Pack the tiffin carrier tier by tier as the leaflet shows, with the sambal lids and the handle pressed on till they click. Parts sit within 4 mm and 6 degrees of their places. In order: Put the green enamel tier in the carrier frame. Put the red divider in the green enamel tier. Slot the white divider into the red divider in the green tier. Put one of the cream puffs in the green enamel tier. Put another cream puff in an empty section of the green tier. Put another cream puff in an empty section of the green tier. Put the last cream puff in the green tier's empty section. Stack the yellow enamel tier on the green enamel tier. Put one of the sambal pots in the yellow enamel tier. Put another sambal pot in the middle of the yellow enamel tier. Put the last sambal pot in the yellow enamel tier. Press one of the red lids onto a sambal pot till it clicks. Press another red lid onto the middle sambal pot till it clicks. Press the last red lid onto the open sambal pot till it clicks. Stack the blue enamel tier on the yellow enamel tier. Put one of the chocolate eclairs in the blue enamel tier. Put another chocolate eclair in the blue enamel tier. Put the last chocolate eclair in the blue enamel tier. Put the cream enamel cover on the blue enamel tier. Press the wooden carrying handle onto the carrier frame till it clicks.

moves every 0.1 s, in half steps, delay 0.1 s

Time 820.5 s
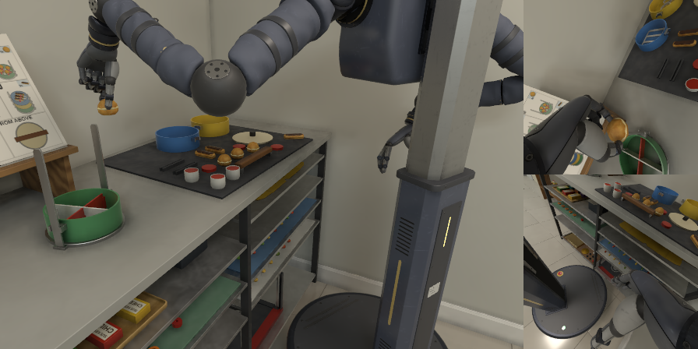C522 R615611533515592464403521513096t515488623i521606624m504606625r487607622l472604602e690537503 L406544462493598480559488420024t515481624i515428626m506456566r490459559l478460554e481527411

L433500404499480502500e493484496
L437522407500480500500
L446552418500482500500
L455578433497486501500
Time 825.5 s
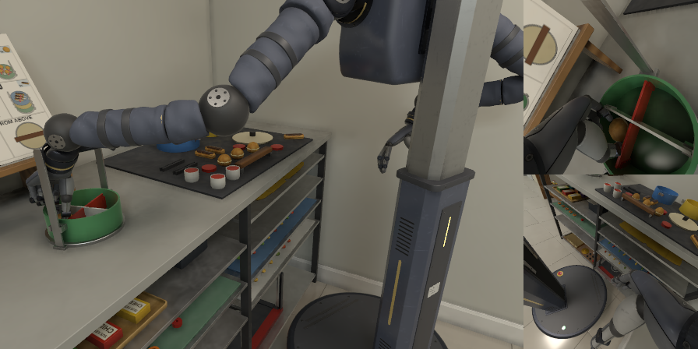C522 R615611533515592464403521513096t515488623i521606624m504606625r487607622l472604602e690537503 L388602435497598479573488432031t515485625i516423626m506455567r490459559l478460554e483540422

L502438501
L502412501t504516499i499488499m500501501r500500502l500500501
L502396501t500506499i499494499m500501504r500502503l500500503
L501392503t497495500i499501500m500501505r500502503
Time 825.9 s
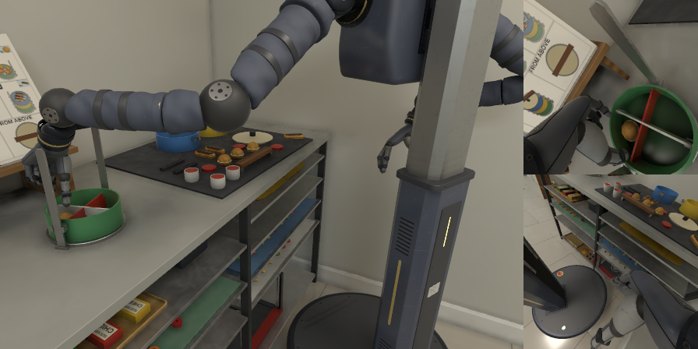C522 R615611533515592464403521513096t515488623i521606624m504606625r487607622l472604602e690537503 L388585435497598479573488433050t519499624i516412625m506456569r490459561l478460555e483535416

L502390511t496491500i499505500m500501505r500501503l500500502
L509392523500502500500m500500503l500500502e492464478
L519398541500506500500t499496500i500502500r500500502
L528410556502508501500m500500501r500500502
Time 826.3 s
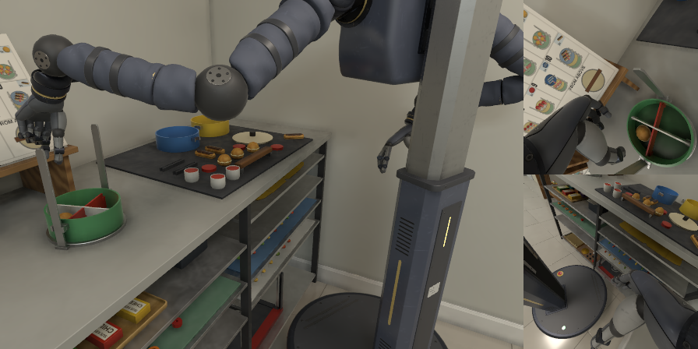C522 R615611533515592464403521513096t515488623i521606624m504606625r487607622l472604602e690537503 L390562440496598479572488431039t515490624i515417626m506456574r490460564l478460558e482528412

L536432573502510501500l501500501
L541454588503512499500
L544476598503512499500l501501501
L546494601503512502500
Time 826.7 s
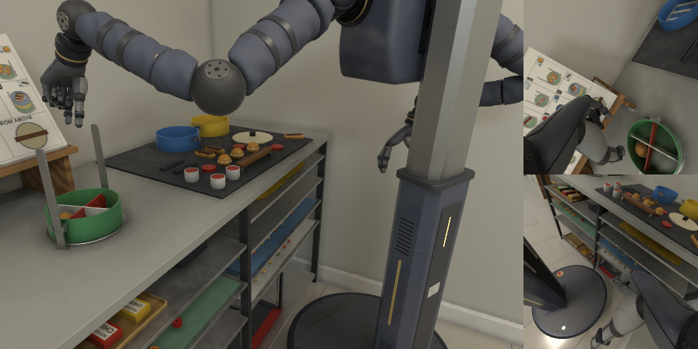C522 R615611533515592464403521513096t515488623i521606624m504606625r487607622l472604602e690537503 L398551458493598481566490425037t515489624i515417626m506457574r490460566l479460559e481528412

L549506601503512502500
L550514599504514500500
L551518597504514500500
L554518597503514502500e489498510
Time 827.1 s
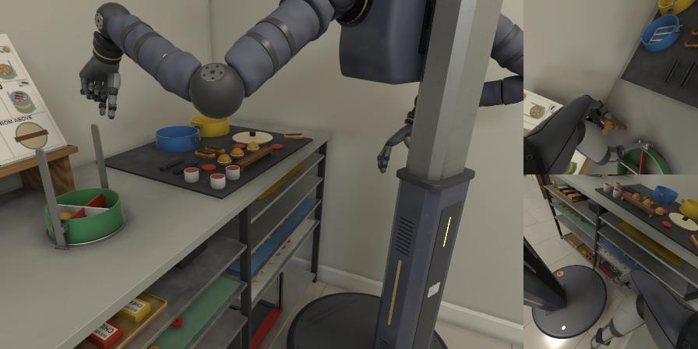C522 R615611533515592464403521513096t515488623i521606624m504606625r487607622l472604602e690537503 L409553479490598484559493419037t515489624i515417626m506457574r490460566l479461559e480530415

L557518596503514502500
L562518592504514500500
L564516589504512500500
L567518588504512500500
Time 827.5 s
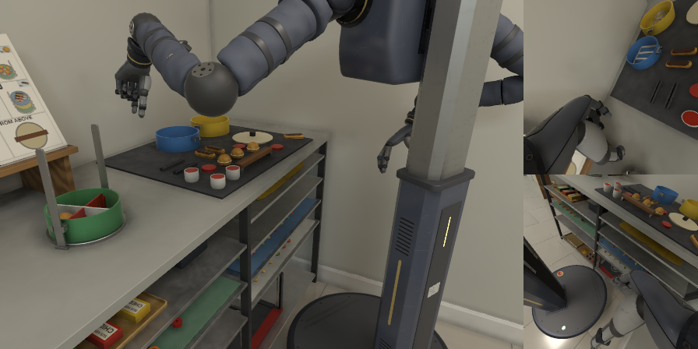C522 R615611533515592464403521513096t515488623i521606624m504606625r487607622l472604602e690537503 L422557499487598486550495414037t515489624i515417626m506457574r490460566l479461559e477529418

L571518586504514500500
L573518583503514502500
L577518580503514502500
L580518578504514500500
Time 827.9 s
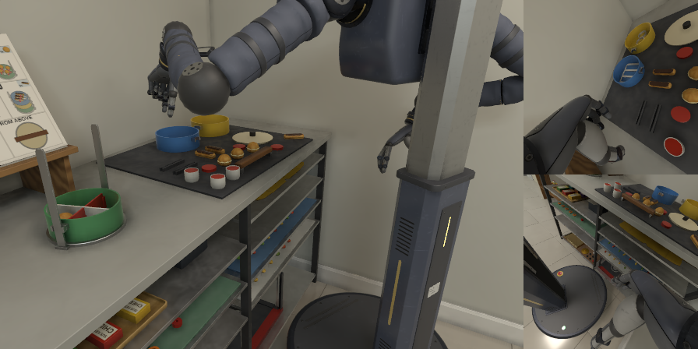C522 R615611533515592464403521513096t515488623i521606624m504606625r487607622l472604602e690537503 L437561518485598490542497409037t515489624i515417626m506457574r490460566l479461559e473531425

L584516573504512500500
L585518571504512500500e507546552
L586520570504514500500e512552558
L586524570504514500500
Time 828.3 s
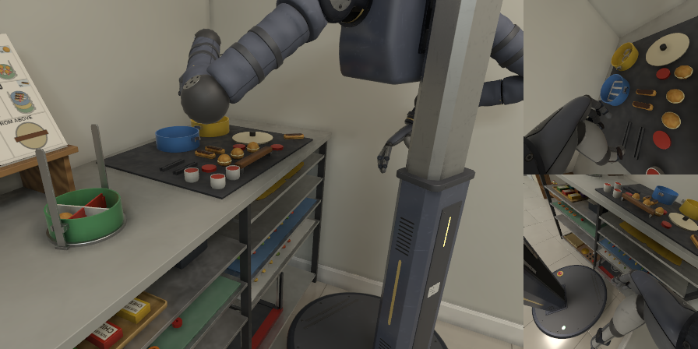C522 R615611533515592464403521513096t515488623i521606624m504606625r487607622l472604602e690537503 L455565533483598494533500406037t515489624i515417626m506457574r490460566l479461559e473540436

L584530566504512500500
L582538565504512500500
L575552561504512500500
L566564552503510499500
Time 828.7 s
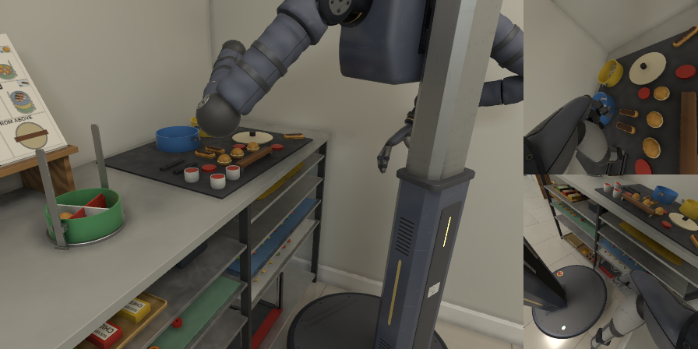C522 R615611533515592464403521513096t515488623i521606624m504606625r487607622l472604602e690537503 L473574547482598498524502403037t515489624i515417626m506457574r490460566l479461559e479550449

L550572537503508499500
L531570525
L517556511
L505538503502502501500
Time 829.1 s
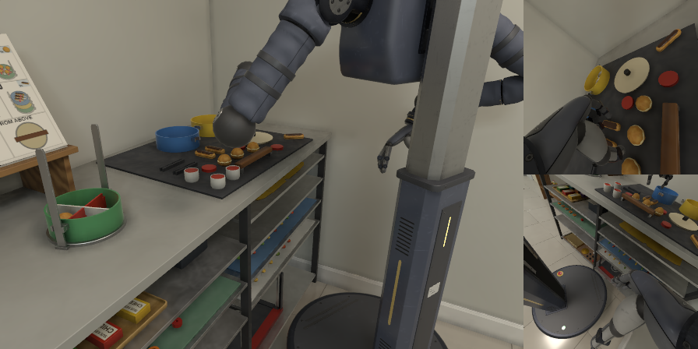C522 R615611533515592464403521513096t515488623i521606624m504606625r487607622l472604602e690537503 L480588554482598499521503402037t515489624i515417626m506457574r490460566l479461559e486556452

L500520500
L498506499500500500500
hold
hold
hold
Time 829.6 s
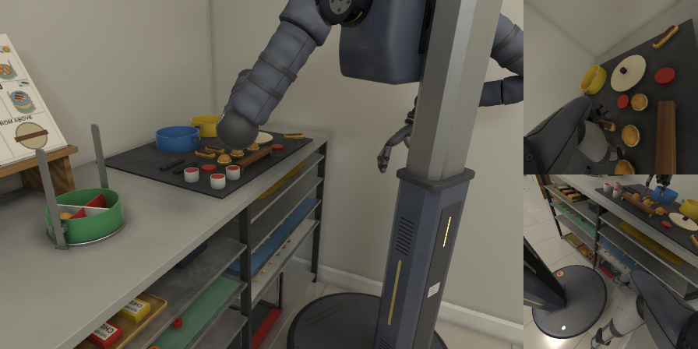C522 R615611533515592464403521513096t515488623i521606624m504606625r487607622l472604602e690537503 L480590554482598500520503402037t515489624i515417626m506457574r490460566l479461559e487557451

L501516498
L501536498
L501552498
L500556500
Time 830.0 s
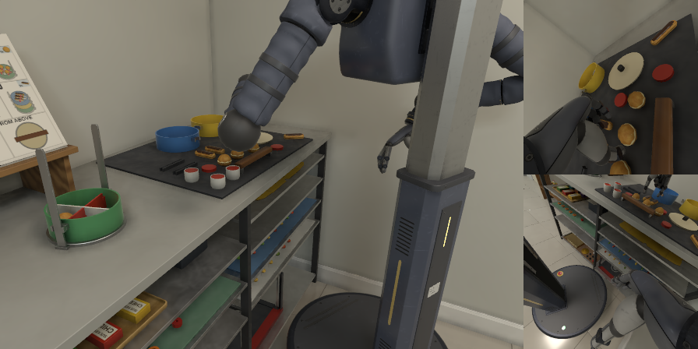C522 R615611533515592464403521513096t515488623i521606624m504606625r487607622l472604602e690537503 L480595553482598500520503402037t515489624i515417626m506457574r490460566l479461559e488557450

L501550498
L501536498
L500518500
hold
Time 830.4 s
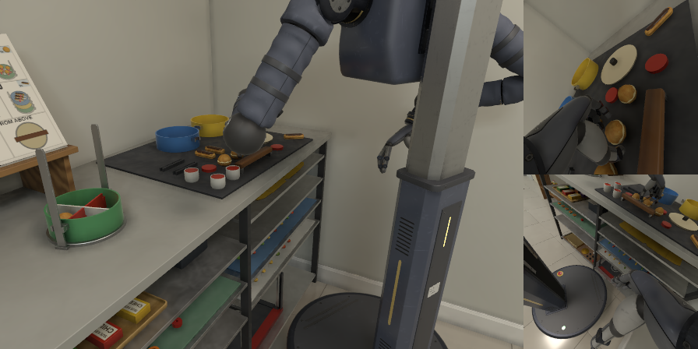C522 R615611533515592464403521513096t515488623i521606624m504606625r487607622l472604602e690537503 L480605553482598500520503402037t515489624i515417626m506457574r490460566l479461559e491559449

hold
Lt500496500i500504500
Lt500495500
Li500504500
Lt500496500i500505500
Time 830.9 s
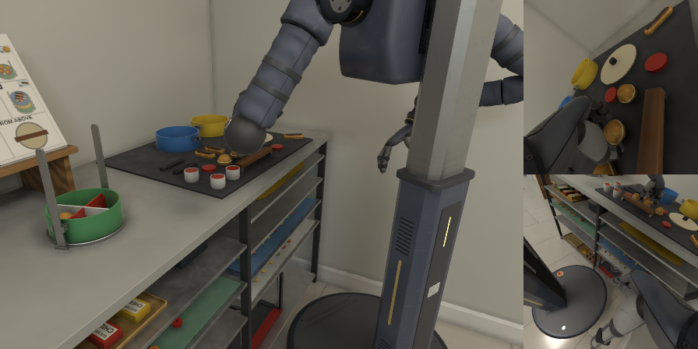C522 R615611533515592464403521513096t515488623i521606624m504606625r487607622l472604602e690537503 L480605553482598500520503402031t515485624i515421626m506457574r490460566l479461559e491559449

Lt500497500i500505500
Lt500496500i500506500
Lt500496500i500506500
Lt500496500i500506500
Lt500498500i500504499
